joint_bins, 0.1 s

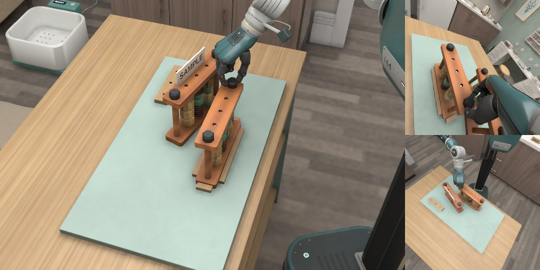R joints 90 87 -107 140 48 -54 53, 396 -229 192, 0 0 -100, 97 22 0, 13, tips 15 27 125, 15 65 125, 6 45 70, -10 42 62, -21 40 56. Torso joints 759. Base. Camera 670 771 1064, -13 -68 -72, -98 20 0

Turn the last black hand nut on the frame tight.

128 128 128 128 128 128 128 48 128 127 128 128 129 128 128 128 128 128 128 128 128 128 128 128 128 128 128
